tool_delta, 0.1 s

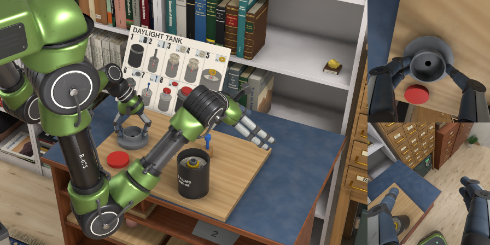R 182 917 1228, 72 66 21, 29 0 -96, 124, tips 0 -71 145, 12 70 146, -12 70 147. L -187 1257 1655, 0 100 0, 99 0 -15, 62, tips 0 39 146, 12 -39 147, -12 -40 147. Camera 1313, 0 59 81, 100 1 0

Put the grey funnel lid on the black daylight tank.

R491496502501501500499t500500500i500500500m500500500 L500500492500500500484t500483497i500512498m500512498
